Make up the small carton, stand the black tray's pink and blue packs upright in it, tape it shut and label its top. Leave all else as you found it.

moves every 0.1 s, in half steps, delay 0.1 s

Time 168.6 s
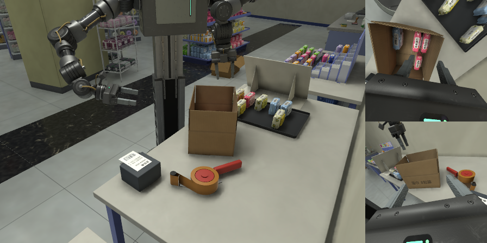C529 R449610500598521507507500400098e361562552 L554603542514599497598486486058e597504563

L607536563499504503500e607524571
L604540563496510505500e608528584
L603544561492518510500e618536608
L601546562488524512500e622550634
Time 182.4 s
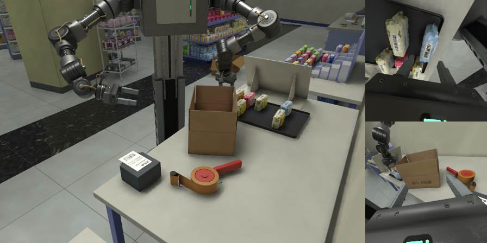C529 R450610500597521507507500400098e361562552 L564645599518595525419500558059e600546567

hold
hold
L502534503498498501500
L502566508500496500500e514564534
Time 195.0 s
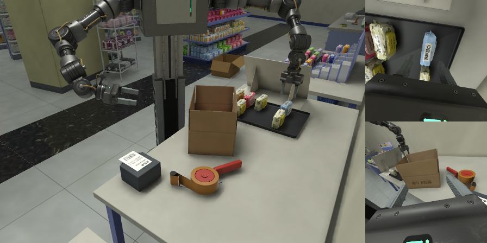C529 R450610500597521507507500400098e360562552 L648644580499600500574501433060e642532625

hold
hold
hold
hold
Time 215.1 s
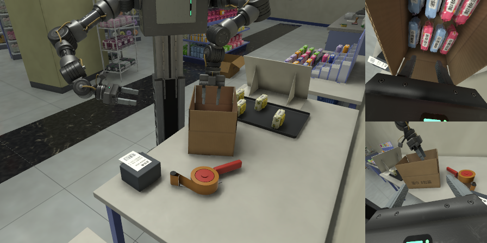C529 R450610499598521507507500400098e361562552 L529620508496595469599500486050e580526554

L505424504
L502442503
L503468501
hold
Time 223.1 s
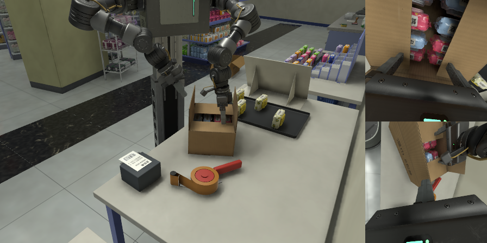C529 R500615511557582492581442489000e406527508 L547645518514599498514500599110e571539554

hold
hold
R500500500
hold
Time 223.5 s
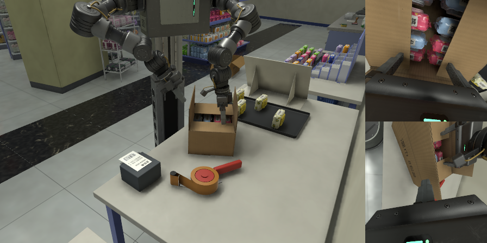C529 R500620512557582492581443489000e406533508 L547645518514599498514500599110e571539554

hold
hold
R501500497
hold
R501500497
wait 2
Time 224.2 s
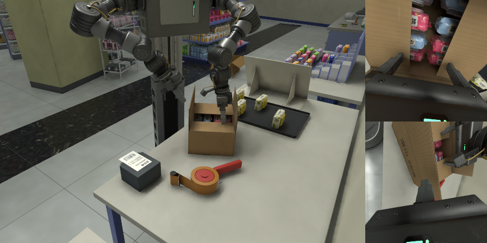C529 R500621512557582492581443489000e406533508 L547645518514599498514500599110e571539554

R524506497
R548510494
R559512492
R556512492
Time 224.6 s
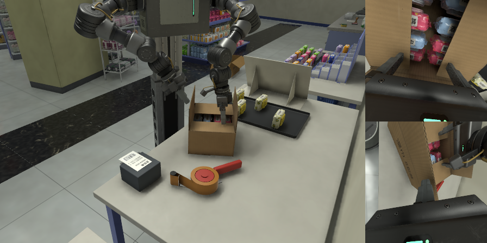C529 R506622511557582492581443489000e410534508 L547645518514599498514500599110e571539554

R551520492499500498500
R551530492500500496500
R549544491500500496500
R545554493500500496500e543540504
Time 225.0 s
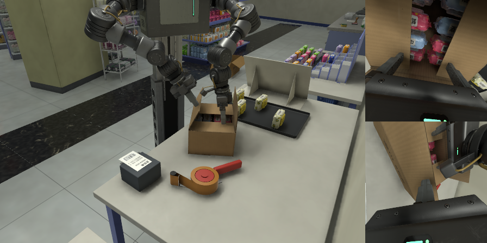C529 R517626510559580492580440489000e421540507 L547645518514599498514500599110e571539554

R530558496500500496500
R515556498
R502550499500500496500
R493544500499500494500
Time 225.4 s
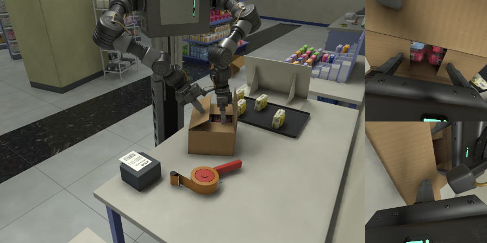C529 R522634509562578492578438489000e425546508 L547645518514599498514500599110e571539554

R488538500
R488528500 L500496500500500500460
L498458501500500500460
L497418502500498500460
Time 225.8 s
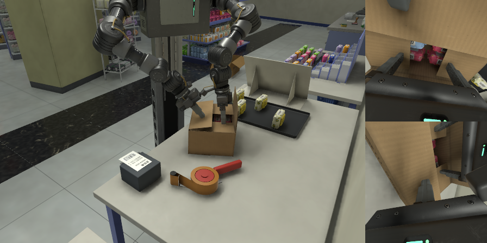C529 R522639509565576491575435490000e424551510 L547644518514599498514500599110e571539554

L496390505500494500460
L496386509499488503466
L499386514498474504500e540422508
L507392519497460507500e539412514
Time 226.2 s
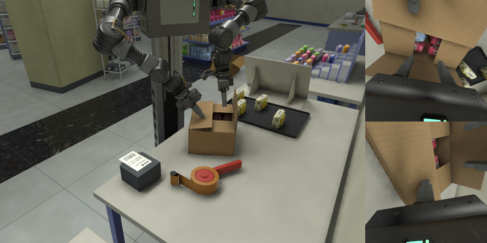C529 R522639509565576491575435490000e424551510 L547623519513599498508501600055e577526554

L512422523495446508500e544434518
L516456526495440510500e548470520
L519482528495436510500
L524488523493436511500e555496525
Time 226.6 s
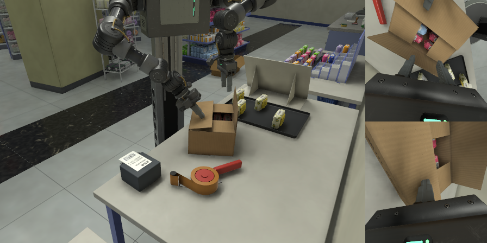C529 R522639509565576491575435490000e424551510 L549609524508600497471505596055e586514558

L524492523493436511500e548486525
L522490524493436511500
L519496528494434509500
L519504528494434509500
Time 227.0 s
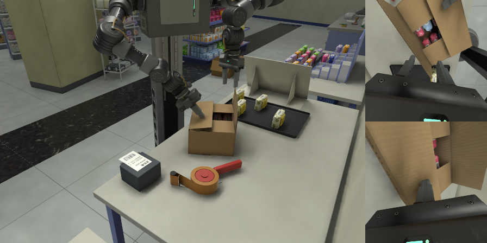C529 R522639509564576491575435490000e424551510 L554607529502600494432506573055e596512563

L518510526493436511500
L521510527493436511500
L521512530493436511500e538516528
L518514526494440509500
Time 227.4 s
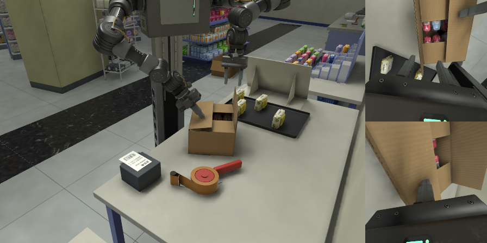C529 R522639509564576491575435490000e424551510 L558609535499599489407503536055e606516569

L509532518497460507500
L500552507
L496564500500498500500e496556498
L490560499e493556497
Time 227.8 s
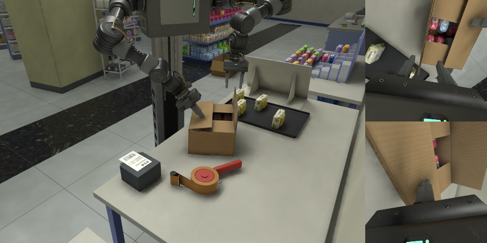C529 R522639509564576491575435490000e424551510 L559618538498599487401500514055e610524572

L472544503
L454526505
L439520507
L434524508
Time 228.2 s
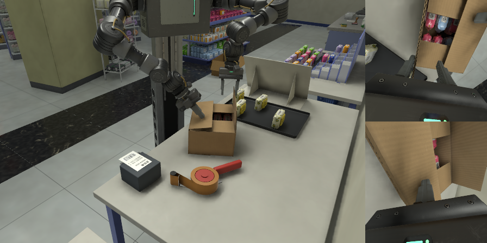C529 R522639509564576491575435490000e424551510 L554624539498599486401500514056e607530570

L435534509
L440546509
L452554506
L465556505
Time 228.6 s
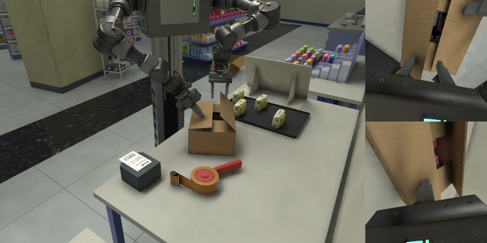C529 R522639509564576491575435490000e424551510 L542631540499599486401501514056e597536564

L479550504e480536498
L487544501e488526500
L494528501
R493508500
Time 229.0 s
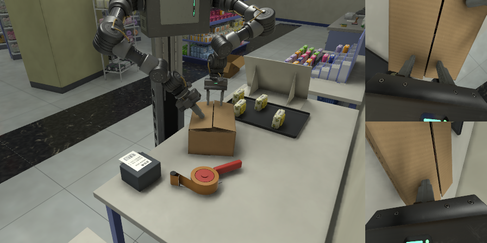C529 R521640509564576491576435490000e424551510 L538640541499599486401501514055e592543563

hold
hold
R494476499500500504500 L506476499
R491448501501500509500 L517446497
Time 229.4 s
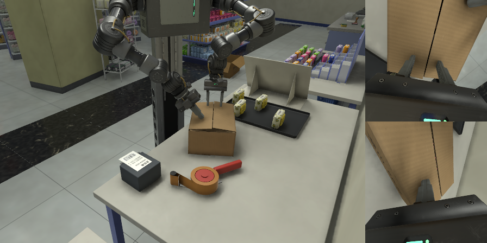C529 R521640509563577491576436490000e424551510 L538640541498599486401500514055e592544563

R484426501501500509500 L526426496
R475426506e477434486 L528426497
R468424505 L524422497
R466428507 L518420498
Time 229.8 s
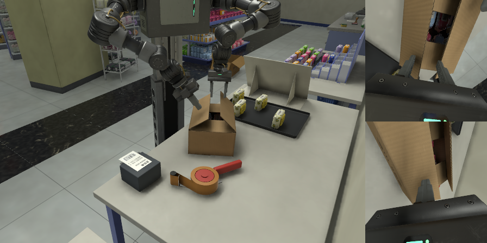C529 R517626509560580491579440489000e422541507 L543626540498599486401500514055e597535564

R476438503 L506428499e513438502
R491448501 L502442499
R500468500 L502468499
hold
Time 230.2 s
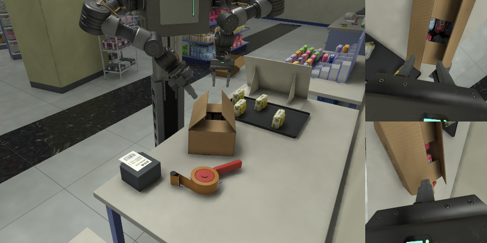C529 R513614510560580491579439489000e416531506 L544613540498599486401500514055e600523565

L503500501
hold
hold
hold
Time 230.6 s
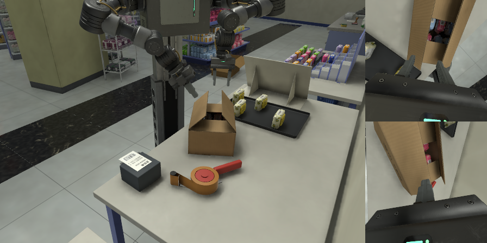C529 R513613510560580492579440489000e416530506 L545612540498599486401500514055e600522565

hold
R499500503
hold
hold
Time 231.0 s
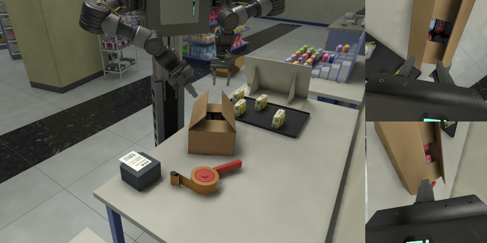C529 R513613510560580492579440489000e416530506 L545612540498599486401500514055e600522565

hold
B503500504
B511500517
B523501536
R507502496 B533502555
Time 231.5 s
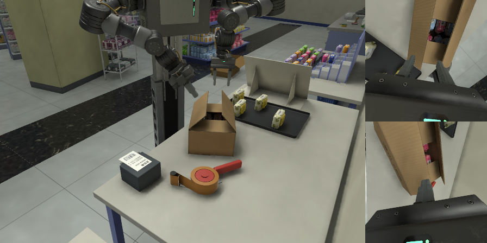C529 R515613510560580492579439490000e418530504 L546612540498599486401500513055e601522564

L512506493 B540503566
R513504494 L512506497501498502500 B544503570
B543503568
B537503559
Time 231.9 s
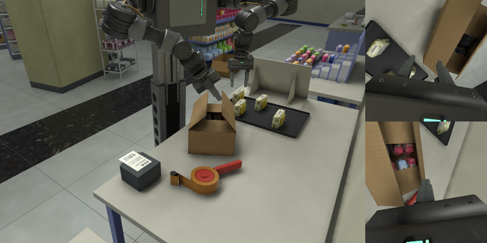C529 R543614501560580503580440503000e448530480 L569612536501599486400500496055e619522571

L493496504 B527502545
B516501527
L492496502
R489496502 L491496501499502498500
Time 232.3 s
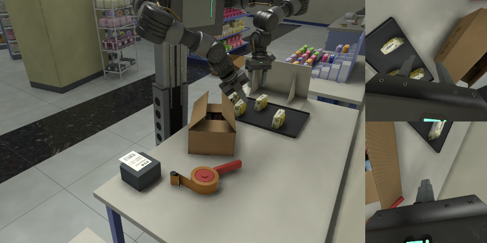C529 R567614500559580511579440514000e475530466 L588613538502599487402499482055e632522579

hold
hold
hold
hold
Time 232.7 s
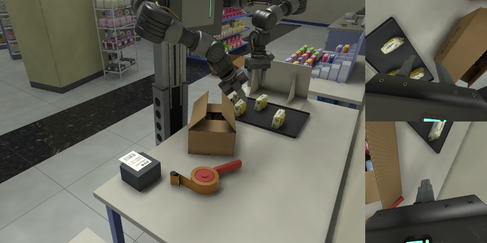C529 R566613500560580511578440515000e475530466 L586612538503599486402500482055e632522579

hold
hold
hold
R482472474506522510540
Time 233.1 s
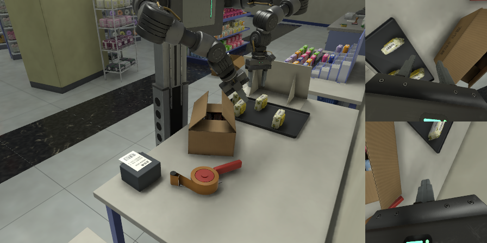C529 R566613500559580511578440514000e475530466 L587612538502599486402500483055e632522578

R464450442511544522540
R449456414512556528540
R438488402513558529540e482454497
R433512395515558528538e485472498
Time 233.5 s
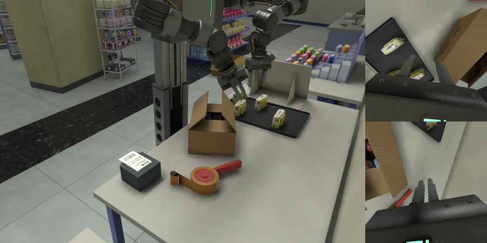C529 R559607488550587501586451487025e471520465 L587612538502599486402500483055e632522578

R431526392515558528500
R433540398515556528500
R437552405514556531500
R444566417514556531500
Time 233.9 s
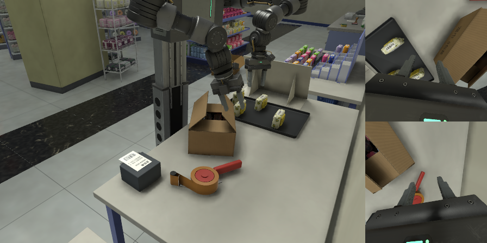C529 R545613467531595495581471449055e470520465 L587612538503599486402500483055e632522578

R451580427513558529500
R456596443513558529500
R464606456512554528500e566564520
R476614472510540520500
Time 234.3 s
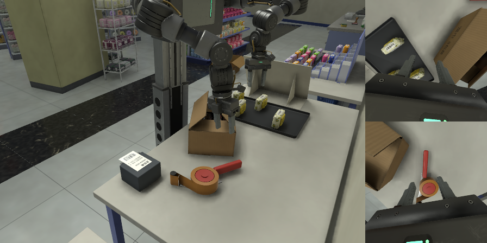C529 R536629453509600497558493419055e480531467 L587612538503599486402500483055e632522578

R487614482506526513500
R496580493501512506500
R499540498
R500512500
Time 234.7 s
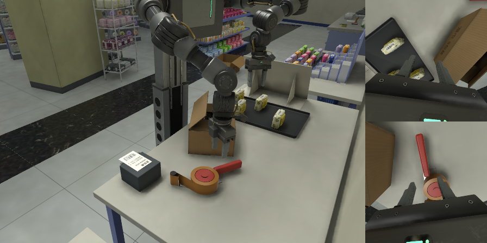C529 R533648450500600501545501410055e488542471 L587612537502599486402500483055e632522578

hold
hold
hold
hold
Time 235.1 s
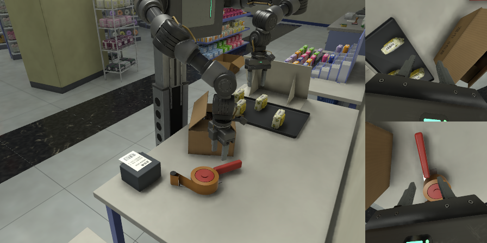C529 R533649450500600500545500411055e488543471 L587612538503599486402500483055e632522578

hold
R500498500
hold
R502498499
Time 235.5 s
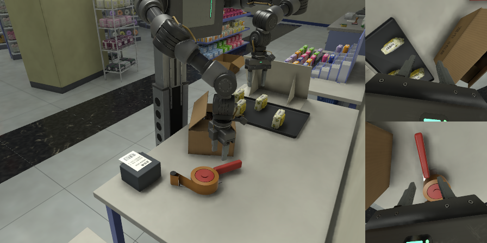C529 R533649450500600500545500411055e488543471 L587612538502599486402500483055e632522578

hold
hold
hold
R501542502500502500500
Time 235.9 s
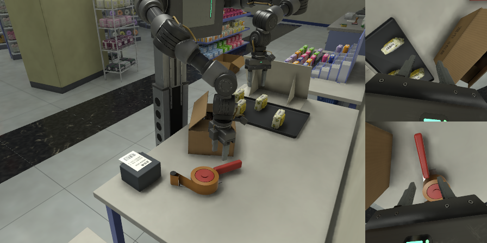C529 R534649450500600500545500411055e488543471 L587612538502599486402500483055e632522578

R505584504500504500500
R506614506500504500500
R508608502500504500491
R506580501
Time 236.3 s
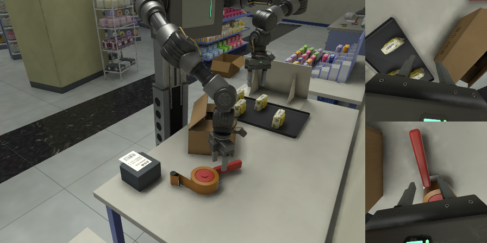C529 R534665450500600500543500410055e494554477 L587612538503599486402500483055e632522578

R503548501
R500520500
hold
hold
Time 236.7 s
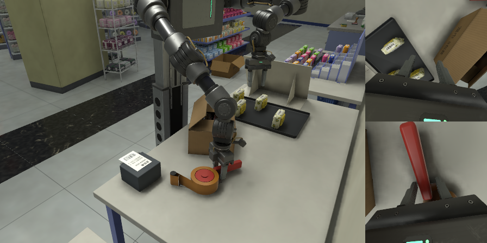C529 R535674451500600500542500409046e501565487 L587612538502599486402500483055e632522578

R500500500500500500460
R500500500500500500460
R500500500500500500467
hold
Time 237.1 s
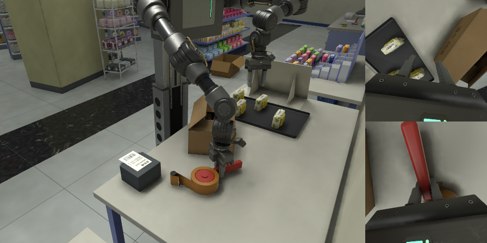C529 R535674450500600500542500409022e501565487 L587612538502599486402500483055e632522578

hold
R500500500500500500500
R500498500
R500488500
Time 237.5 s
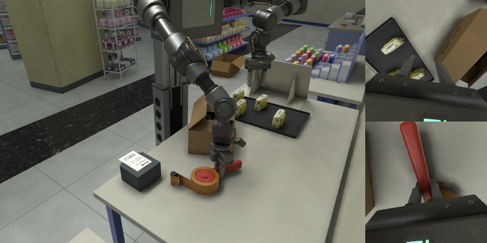C529 R535674450500600500542500409022e501565487 L587612538502599486402500483055e632522578

R500470500
R499432498
R499398498e453408435
R500382500498500501500e454400441
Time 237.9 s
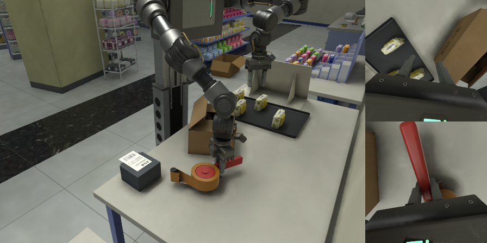C529 R535663450501600500542500409022e494555477 L587612537502599486402500483055e632522578

R497394502e467416457
R499432503
hold
hold
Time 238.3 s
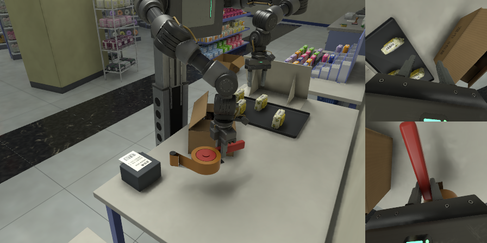C529 R535649451501600500542500409022e489544472 L587612538502599486402500483055e632522578

hold
hold
B499500499
R498496501497500502500 B491500489
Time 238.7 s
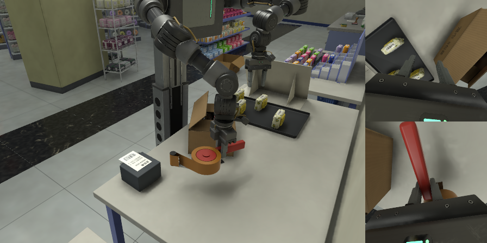C529 R535649451501600501542500409022e489544472 L587612537502599486402500483055e632522578

B477501472
L492496502 B462501459
R484490505 B454501455
R486488511 L485492514 B454501453
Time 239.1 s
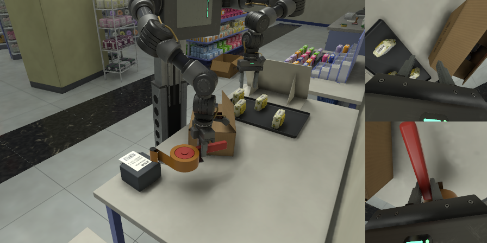C529 R512650455500600501532501405022e471543480 L573613536500599487400499493055e623522574

B462501459
R504492507 B476500476
hold
R523510484 L520514483
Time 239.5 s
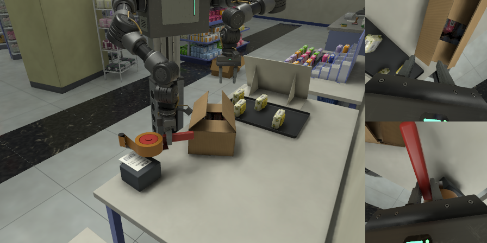C529 R484647470502600498521498402022e445543498 L553611544501599485400501504055e608522572

hold
L500500500
hold
hold
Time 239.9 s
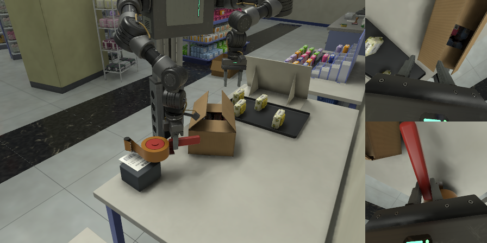C529 R489650466500600500522500403022e448544497 L558613540499599487400499503055e609522573

hold
hold
hold
hold
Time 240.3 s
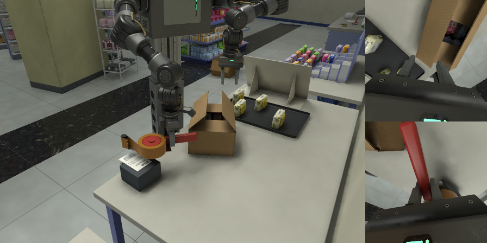C529 R487649468501600499522499402022e446543498 L556612542500599486400500503055e608522572

R497498499499500503500
R499480506499502491500 L485494507499502498540
R506444506500506469500 L465488505499506498540
R514412501503512451500 L448488499500508500540
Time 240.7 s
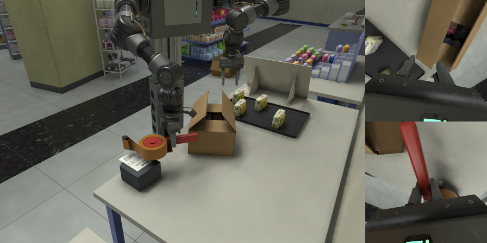C529 R488645468509600500520498402022e440542497 L554612542500599486400500505061e606522571

R517396497504514441500 L437492497500510500540
R520392497506514438500 L435500498500510500534e444474466
R524390497506512438500e372488525 L439504500500510500500e443476465
R531388497505512439500e396496526 L452508502500508500500
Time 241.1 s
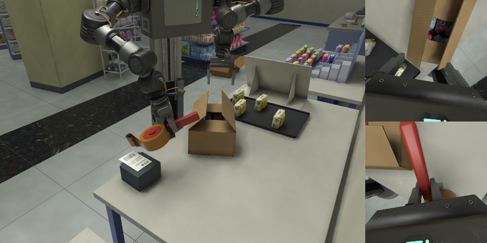C529 R491628467544590501511496401022e418538497 L543611541499599486401500511110e599520566

R539388495503514437500e412506528 L471510502
R549392491503514437500e431520528 L491512501
R559400485505514439500e456532524
R572416479505514439500e485550518
